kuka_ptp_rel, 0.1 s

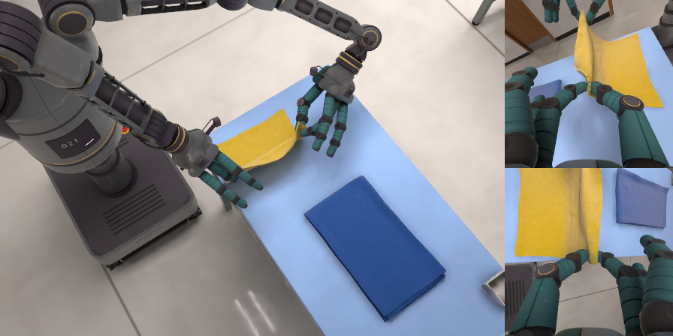R joints -51 63 -8 114 12 -18 27, 533 374 941, 37 43 -82, 91 0 41, 0, tips 0 -14 233, 37 124 232, 0 14 236, -37 124 232. L joints 81 81 71 41 146 -98 123, 531 666 924, 23 -82 -53, -91 1 -41, 0, tips 0 14 232, 37 -125 232, 0 -13 236, -37 -124 232. Torso joints 213. Camera 1093 176 2396, -34 17 -93, 54 84 -5

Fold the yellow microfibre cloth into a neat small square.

R: PTP_REL {A1 -3.09, A2 1.64, A3 -1.02, A4 1.80, A5 2.11, A6 -5.43, A7 0.11}
L: PTP_REL {A1 2.25, A2 0.92, A3 1.89, A4 2.17, A5 -0.28, A6 1.13, A7 -2.84}
